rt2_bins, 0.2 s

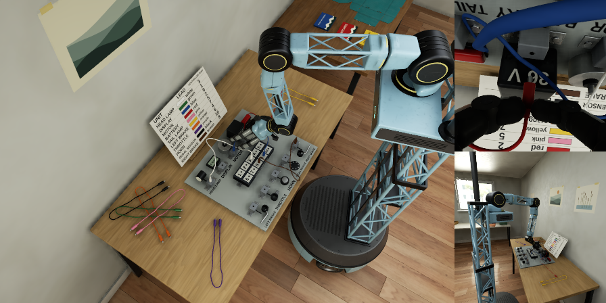R 654 -19 107, 70 -20 -69, 23 97 -4, 5, tips 0 -17 159, 30 94 176, 0 11 161, -30 93 177. Base. Camera 468 1057 1657, 13 -51 -85, -97 -26 0

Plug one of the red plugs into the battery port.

0 127 128 117 128 128 128 255 128 128 128 128 128 128 128 128 128 128 129 127 128 128 128
